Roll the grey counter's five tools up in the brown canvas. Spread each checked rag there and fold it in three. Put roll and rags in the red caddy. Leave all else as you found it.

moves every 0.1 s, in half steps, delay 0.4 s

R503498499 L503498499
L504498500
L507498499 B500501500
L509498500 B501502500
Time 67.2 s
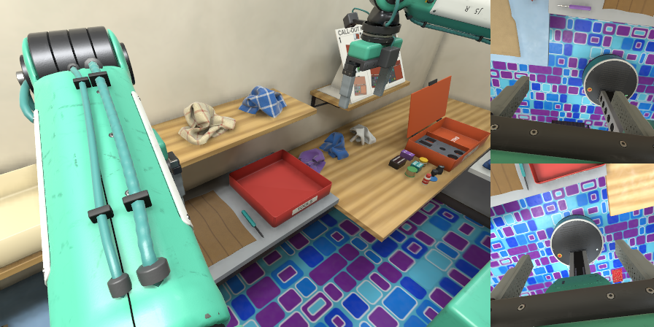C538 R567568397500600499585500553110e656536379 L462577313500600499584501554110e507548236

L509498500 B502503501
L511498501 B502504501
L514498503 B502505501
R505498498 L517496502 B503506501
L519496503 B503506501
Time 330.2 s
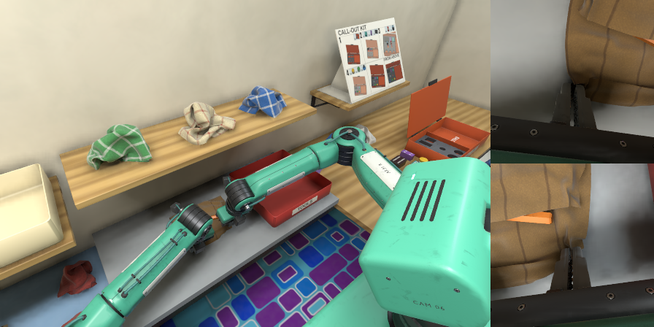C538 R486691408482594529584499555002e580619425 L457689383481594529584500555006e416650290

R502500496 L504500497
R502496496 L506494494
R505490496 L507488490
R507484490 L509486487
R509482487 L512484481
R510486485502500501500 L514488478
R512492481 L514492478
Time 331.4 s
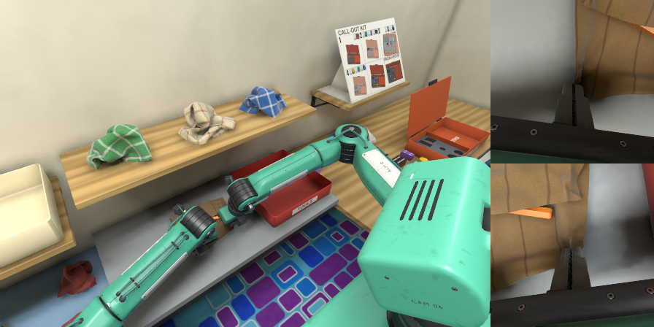C538 R488687404482594529584499555002e581617425 L460686377481594529584500555002e415649289

R516498479 L518496475
R516496479502500501500 L516496474
R514496478 L515496476
R514496478 L515496476
R514496478 L515498476502500501500
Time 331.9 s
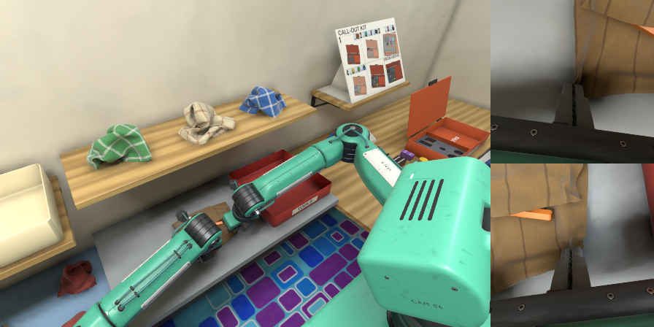C538 R492687398481594530583499555002e582616425 L464686370481593530584500555002e414650285

R515496481502500501500 L516498474e497498492
R515498481 L515496476e497496494
R511498483 L513496480e499498497
R509498487 L510498485
R506498492 L507498490
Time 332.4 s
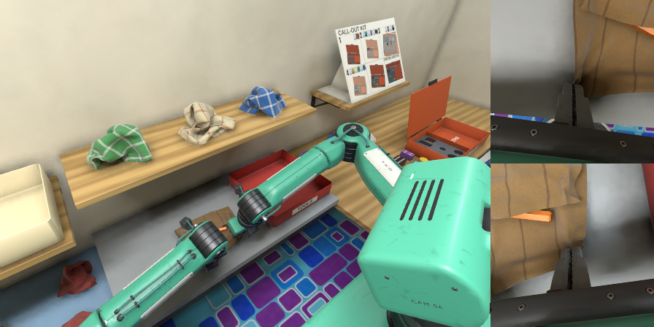C538 R495686393481593530583499555002e582616425 L468685364480593531584500555002e413651284

R505498496 L506498494
hold
L501500498501500503500
hold
L503498499500500500500
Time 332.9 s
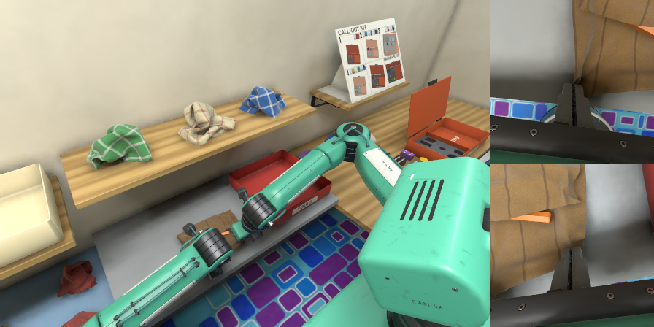C538 R498686389480593531583499555002e582615425 L471685360480593531584499555002e413650283

hold
hold
hold
L500496500
R500496500 L499490502
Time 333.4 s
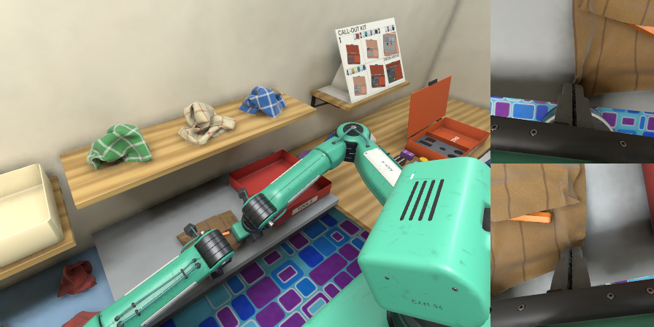C538 R498686389480593531583499555002e582615425 L471685360480593531584500555002e413650283

R499496502501500503500 L498486504
R498494504 L497482505
R498492504 L497480505
R497490505 L496480507
R497490505 L494480508
R497488505 L494480508
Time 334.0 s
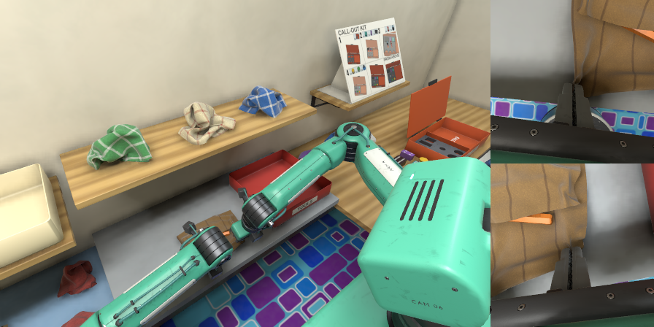C538 R498685390479593531583500555002e582615425 L470683360480593531584500555002e413649283

R497488505 L496480507
R499488506 L495478509
R499488506 L494478511
R497488505 L495482509
R496488507 L495482509
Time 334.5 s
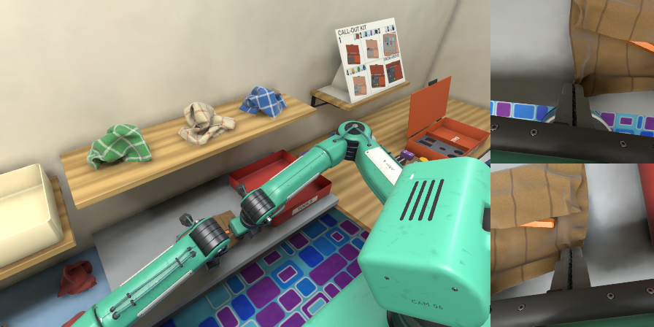C538 R496683391479593531583500555002e583614425 L469678363480593531584500555002e413647284

R496488507 L494482511
R496488507 L493482512
R496488507 L493482512
R498490508 L493484512
R498490508 L493484512
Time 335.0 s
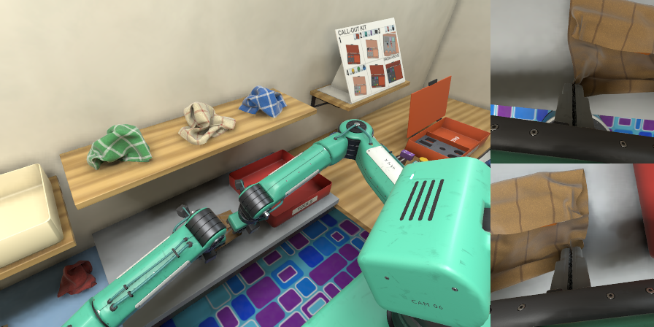C538 R495680394479593531583500555002e584612425 L466672366480593531584500555002e413644286

R496490507 L493484512
R497490505 L493484512502500501500
R498492504 L493486512
R499494502 L493488512
R499496502 L495490509
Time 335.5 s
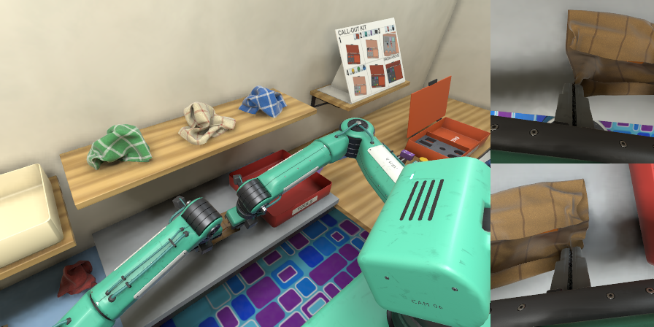C538 R494678396479593531583500555002e584611425 L464669369480593531584500555002e413642288

L497492505
hold
R503498499
hold
hold
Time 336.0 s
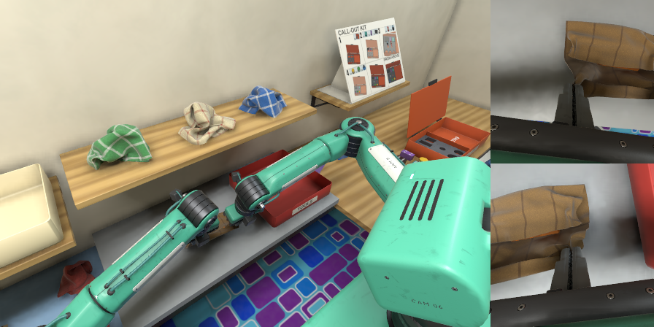C538 R493676397479593531583500555002e584611425 L462666373479593531584500555002e413640290

hold
hold
hold
hold
hold
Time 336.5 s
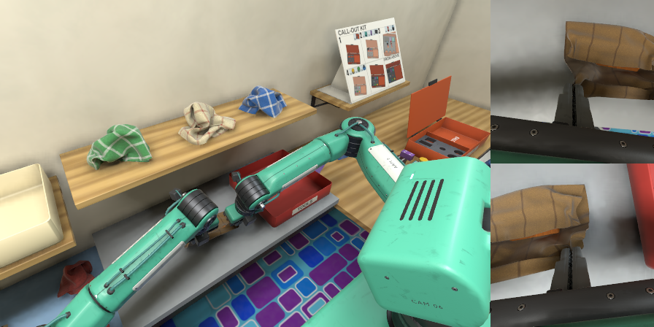C538 R493676397479593531583500555002e584611425 L462666373479593531584500555002e413640290

hold
hold
hold
hold
hold
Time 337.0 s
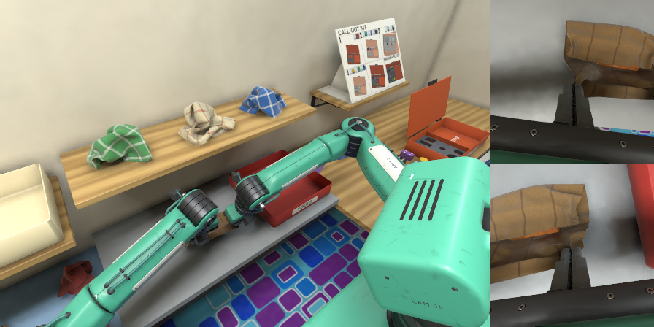C538 R493676397479593531583500555002e584611425 L462666373479593531584500555002e413640290

hold
hold
hold
hold
hold
hold
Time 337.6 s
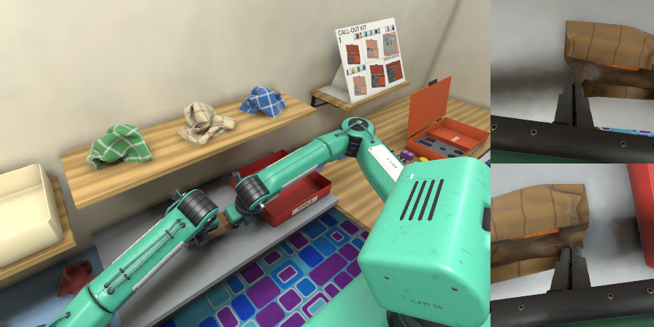C538 R493676397479593531583500555002e584611425 L462666373479593531584500555002e413640290

R501498498500500500509
hold
R503498499500500500509
hold
R504494497
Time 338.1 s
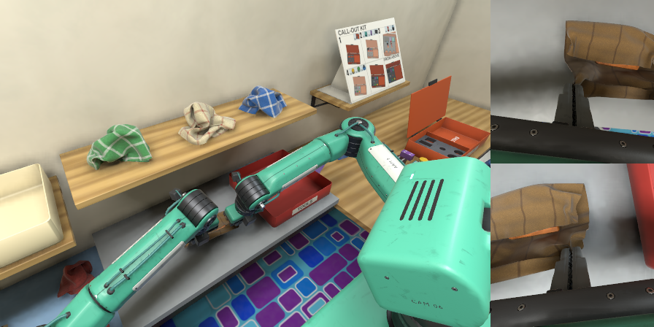C538 R493676397479593531583500555004e584611425 L462666373479593531584500555002e413640290

R504490493
R505488491
R506490494
R506490494
R506488494
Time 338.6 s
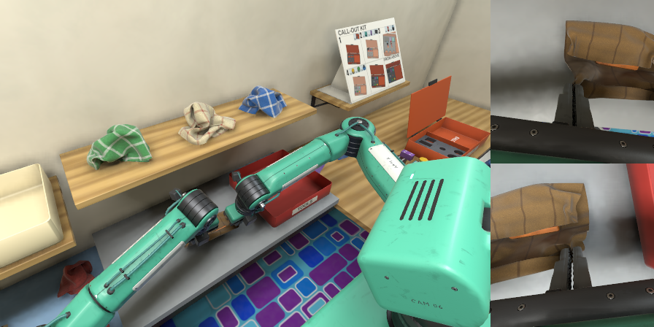C538 R493675397479593531583500555004e584610425 L462666373479593531584500555002e413640290

R506488494
R506490494
R503494495
R502496496
hold
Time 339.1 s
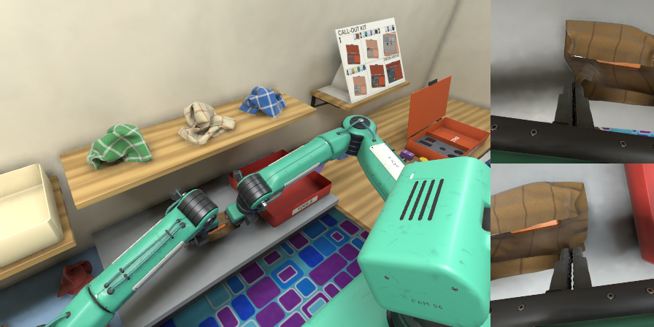C538 R494673395479593531583500555004e584609425 L462666373479593531584500555002e413640290

hold
hold
R501498498502500501490 L500496500
R500498500 L499496502
R501498503502500501500 L496496507502500501500
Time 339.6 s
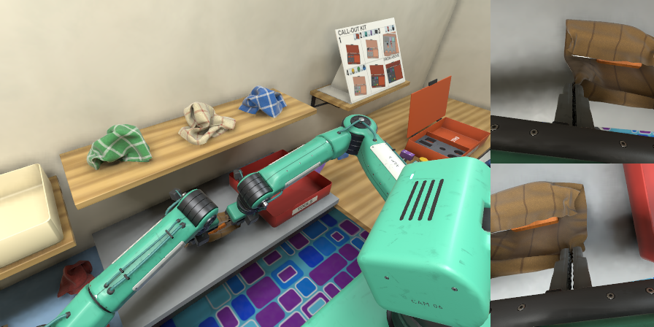C538 R495672395479593531583500555004e585608425 L462666373479593531584500555002e413640290

R499498506 L493494512504500502500
R495498509504500502500 L492492516505498503500e499492502
R494498511505500503500 L488492519507498504500
R495496513506500506500 L485494519506500506500
R493496517508500506500 L487496520508500506500
R492498516509500505500 L488496523510500507500
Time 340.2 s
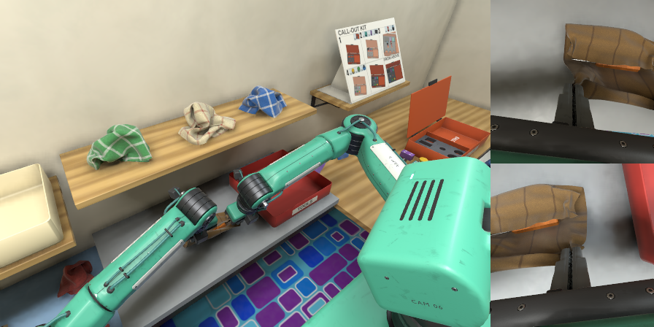C538 R494672395479592532583500555002e585608425 L461665375479592532584500555002e413640290

R493498514509500505500 L486498522510500507500
R492498516509500505500 L484498521511500506500
R492500516509500505500 L487500520511500506500
R492502516508500506500 L487502520510500507500
R492502516508500506500 L486504522511500508500
